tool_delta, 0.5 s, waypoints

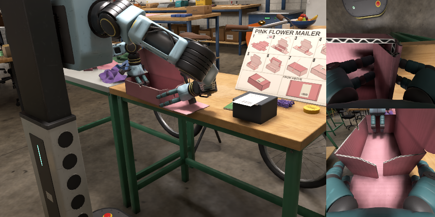R 14 434 1307, -58 41 70, 77 1 64, 112, tips 18 -80 122, 19 81 122, -19 79 123, -19 -79 123. L -159 454 1499, 1 100 0, -63 1 77, 22, tips 19 20 107, 19 -18 107, -19 -18 107, -19 19 107. Base. Camera 1282, -3 35 94, 100 7 0

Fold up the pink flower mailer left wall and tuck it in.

R500500500500499501500t500501500i500499501m500499500r500500500 L500505504501500500478t500493498i500509498m500510496r500489496 B500500500
